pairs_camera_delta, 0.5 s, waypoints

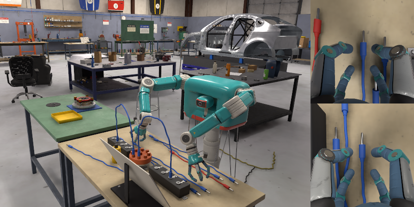R -130 241 1849, -32 70 64, 92 39 3, 48, tips 0 -30 123, 30 0 123, 0 31 123, -31 0 123. L 237 383 1374, 30 94 -17, -20 -11 -97, 47, tips 0 30 123, 30 0 123, 0 -30 123, -30 0 123. Base. Camera 803, 2 -96 -28

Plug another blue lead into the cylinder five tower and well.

R: position x=-6 y=+7 z=+9 rotation rx=+0.0 ry=-0.2 rz=+0.0 grip=-7 thumb thumb_x=+0 thumb_y=+4 thumb_z=+0 index index_x=-4 index_y=+0 index_z=+0 middle middle_x=+0 middle_y=-5 middle_z=+0 ring ring_x=+5 ring_y=+0 ring_z=+0 | L: position x=+4 y=+11 z=-4 rotation rx=+0.2 ry=+0.4 rz=+0.0 grip=-8 thumb thumb_x=+0 thumb_y=-5 thumb_z=+0 index index_x=-3 index_y=+0 index_z=+1 middle middle_x=+0 middle_y=+5 middle_z=+0 ring ring_x=+5 ring_y=+0 ring_z=+0 | base forward=+0 left=+0 turn_left=+0.0
